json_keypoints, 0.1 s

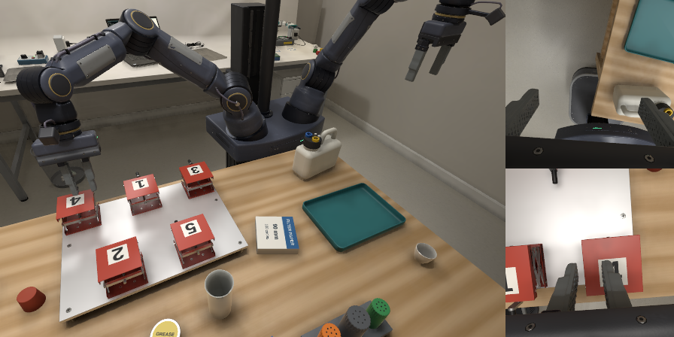R 240 -710 126, 27 -3 -96, -12 -99 0, 26. L 488 116 349, 0 0 -100, 0 -100 0, 110. Base. Camera 811 -661 556, -63 47 -62, 56 83 6
{"right": {"points": [207.5, -706.2, 240.9, 243.2, -687.7, 125.5, 237.7, -733.0, 125.6]}, "left": {"points": [488.2, 116.2, 468.6, 488.1, 51.4, 348.6, 488.1, 181.4, 348.7]}, "base": [0.0, 0.0, 0.000]}

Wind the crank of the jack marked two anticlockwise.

{"right": {"points": [258.0, -695.6, 241.6, 293.8, -677.2, 126.2, 288.4, -722.5, 126.3]}, "left": {"points": [488.0, 116.3, 468.7, 487.9, 51.3, 348.7, 487.9, 181.3, 348.7]}, "base": [0.0, 0.2, 0.000]}
